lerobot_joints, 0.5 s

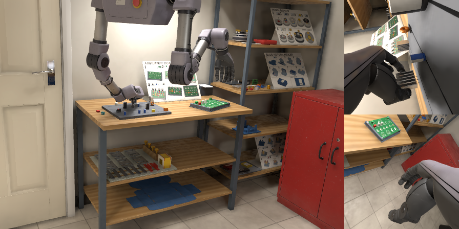R joints -15 3 140 0 -100 0, 313 -288 283, -21 -5 -98, 98 0 -21, 60, tips 15 9 125, 24 84 126, 5 84 125, -14 85 122, -36 84 110. L joints -8 7 57 -133 -30 86, 441 341 56, 42 78 -47, -91 39 -16, 17, tips 15 -25 124, 22 -68 125, 5 -45 63, -12 -43 56, -28 -40 51. Torso joints 659. Base. Camera -1285 -925 564, 84 47 -27, 51 -86 6
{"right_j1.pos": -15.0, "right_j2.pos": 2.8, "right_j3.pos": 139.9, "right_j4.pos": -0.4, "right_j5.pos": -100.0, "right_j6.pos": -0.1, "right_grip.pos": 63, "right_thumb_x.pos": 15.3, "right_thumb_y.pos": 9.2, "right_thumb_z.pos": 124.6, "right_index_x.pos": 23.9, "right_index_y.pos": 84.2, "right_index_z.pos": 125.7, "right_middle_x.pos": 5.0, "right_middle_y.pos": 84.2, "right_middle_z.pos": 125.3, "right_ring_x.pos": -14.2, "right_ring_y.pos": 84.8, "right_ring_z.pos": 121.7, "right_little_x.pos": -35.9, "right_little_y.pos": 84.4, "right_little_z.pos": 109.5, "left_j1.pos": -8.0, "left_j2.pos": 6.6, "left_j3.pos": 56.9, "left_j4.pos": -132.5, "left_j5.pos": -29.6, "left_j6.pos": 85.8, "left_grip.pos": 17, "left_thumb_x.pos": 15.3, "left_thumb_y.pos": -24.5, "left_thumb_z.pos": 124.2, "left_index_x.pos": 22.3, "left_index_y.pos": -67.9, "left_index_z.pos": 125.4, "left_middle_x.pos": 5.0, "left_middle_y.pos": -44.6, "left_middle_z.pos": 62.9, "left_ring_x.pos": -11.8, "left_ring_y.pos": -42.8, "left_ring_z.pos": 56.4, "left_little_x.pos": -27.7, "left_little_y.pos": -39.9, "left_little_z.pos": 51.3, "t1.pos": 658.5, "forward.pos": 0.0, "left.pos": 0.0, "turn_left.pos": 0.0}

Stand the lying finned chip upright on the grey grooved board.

{"right_j1.pos": -14.9, "right_j2.pos": 2.6, "right_j3.pos": 139.9, "right_j4.pos": -0.5, "right_j5.pos": -100.0, "right_j6.pos": -0.2, "right_grip.pos": 63, "right_thumb_x.pos": 15.4, "right_thumb_y.pos": 8.8, "right_thumb_z.pos": 124.5, "right_index_x.pos": 24.0, "right_index_y.pos": 84.4, "right_index_z.pos": 125.7, "right_middle_x.pos": 5.0, "right_middle_y.pos": 83.7, "right_middle_z.pos": 125.3, "right_ring_x.pos": -14.6, "right_ring_y.pos": 85.5, "right_ring_z.pos": 121.7, "right_little_x.pos": -35.8, "right_little_y.pos": 84.3, "right_little_z.pos": 109.7, "left_j1.pos": -7.3, "left_j2.pos": 6.6, "left_j3.pos": 55.2, "left_j4.pos": -133.9, "left_j5.pos": -30.1, "left_j6.pos": 87.4, "left_grip.pos": 3, "left_thumb_x.pos": 16.3, "left_thumb_y.pos": -31.5, "left_thumb_z.pos": 123.2, "left_index_x.pos": 21.3, "left_index_y.pos": -60.9, "left_index_z.pos": 124.4, "left_middle_x.pos": 5.0, "left_middle_y.pos": -44.6, "left_middle_z.pos": 62.8, "left_ring_x.pos": -11.8, "left_ring_y.pos": -42.8, "left_ring_z.pos": 56.7, "left_little_x.pos": -27.8, "left_little_y.pos": -40.6, "left_little_z.pos": 51.6, "t1.pos": 658.5, "forward.pos": 0.1, "left.pos": -0.2, "turn_left.pos": 0.0}
